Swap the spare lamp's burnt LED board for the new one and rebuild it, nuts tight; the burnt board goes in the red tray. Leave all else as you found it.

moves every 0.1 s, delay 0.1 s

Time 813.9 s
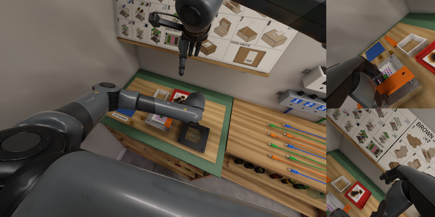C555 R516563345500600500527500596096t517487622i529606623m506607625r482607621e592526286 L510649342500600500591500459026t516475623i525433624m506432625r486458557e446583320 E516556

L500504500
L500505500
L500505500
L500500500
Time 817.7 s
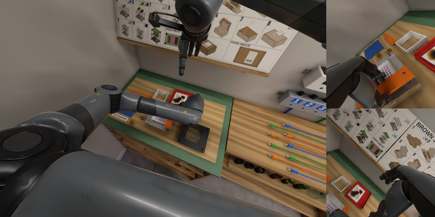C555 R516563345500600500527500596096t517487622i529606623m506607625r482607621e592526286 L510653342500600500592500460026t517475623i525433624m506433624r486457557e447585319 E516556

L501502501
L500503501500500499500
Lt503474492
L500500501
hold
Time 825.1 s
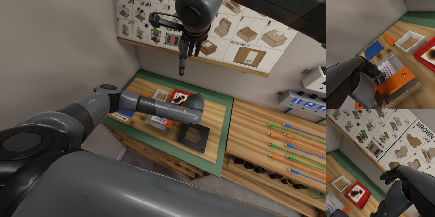C555 R516563345500600500527500596096t517487622i529606623m506607625r482607621e592526286 L510651342501600499591499458026t517475624i525433625m506433624r486457557e447585320 E516556

L500503500
hold
L500504499
L500506499
L500507499
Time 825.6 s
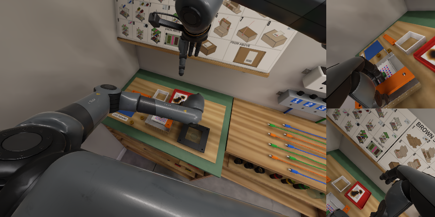C555 R516563345500600500527500596096t517487622i529606623m506607625r482607621e592526286 L510652342501600500591499458026t517475624i525433624m506433624r486457557e447585320 E516556

L500500500
hold
hold
L500500499
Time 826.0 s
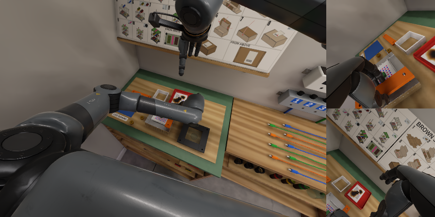C555 R516563345500600500527500596096t517487622i529606623m506607625r482607621e592526286 L510651342501600499591499458026t517475624i525433625m506433625r486457557e447585319 E516556

hold
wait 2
L499500500501500500500
hold
L499501499
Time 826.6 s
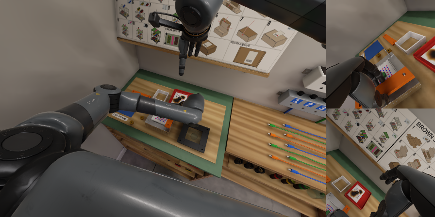C555 R516563345500600500527500596096t517487622i529606623m506607625r482607621e592526286 L510651342501600500591499459026t517475624i525433625m506433625r486457557e446585319 E516556

hold
L500502499
hold
L501502499
L501503500
L500503500
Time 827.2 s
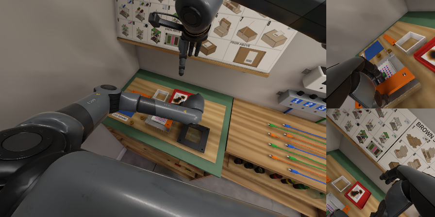C555 R516563345500600500527500596096t517487622i529606623m506607625r482607621e592526286 L510652342501600500591499459026t516475624i525433625m506433625r486457557e447585320 E516556

L500500500
hold
hold
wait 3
L500494501
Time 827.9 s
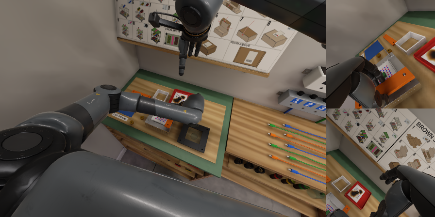C555 R516563345500600500527500596096t517487622i529606623m506607625r482607621e592526286 L510651342501600500591499459026t516475624i525433625m506433625r486457557e447585319 E516556

L500489501
L500491500
Le501496502
hold
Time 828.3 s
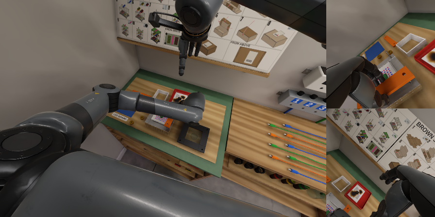C555 R516563345500600500527500596096t517487622i529606623m506607625r482607621e592526286 L510648342501600500591499458026t516475623i525433624m506433625r486457557e446584320 E516556

L500500500500500501500
hold
hold
L500500501501500499500
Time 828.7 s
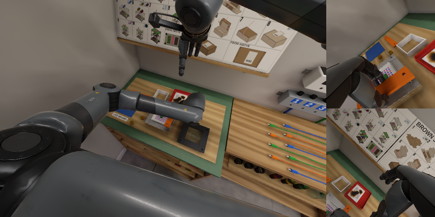C555 R516564345500600500527500596096t517487622i529606623m506607625r482607621e592526286 L510649342500600500591500458026t516475623i525433624m506433625r486457557e446583320 E516556

L500501501502500499500
L500503500
L500505500
L500505500
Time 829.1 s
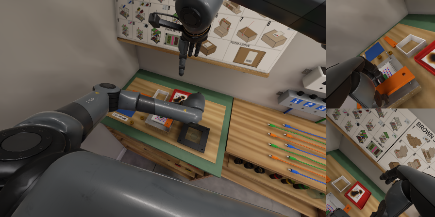C555 R516563345500600500527500596096t517487622i529606623m506607625r482607621e592526286 L510650342501600502591500458026t516475623i525433624m506433625r486457557e446584320 E516556

L500505500
L500506500
L500499500
hold
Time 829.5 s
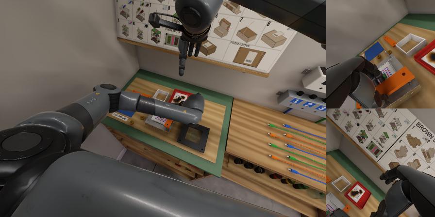C555 R516563345500600500527500596096t517487622i529606623m506607625r482607621e592526286 L510651343501600502591500459026t515475623i525433624m506432625r486457557e447584320 E516556

hold
hold
hold
Lt504474492m500514494
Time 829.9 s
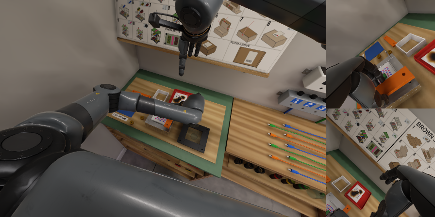C555 R516563345500600500527500596096t517487622i529606623m506607625r482607621e592526286 L510650342501600502591500458026t515475623i525433624m506432625r486457557e446584320 E516556

L500499501
L501496501499500500500
L501494501498500501500
L500495501
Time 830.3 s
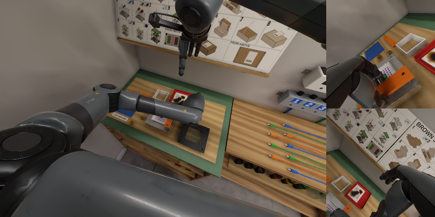C555 R516563345500600500527500596096t517487622i529606623m506607625r482607621e592526286 L510649342500600500591500459026t516475624i525433624m506433625r486457557e447584320 E516556

hold
hold
hold
L500500499
L500501498500499500500
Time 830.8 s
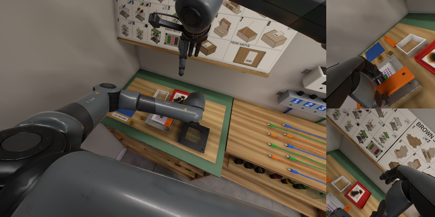C555 R516563345500600500527500596096t517487622i529606623m506607625r482607621e592526286 L510649342500600500591500458026t516475624i525433624m506433625r486457557e447584320 E516556

L500502497
L500503498500499500500
L500505499e501499501
L500506500
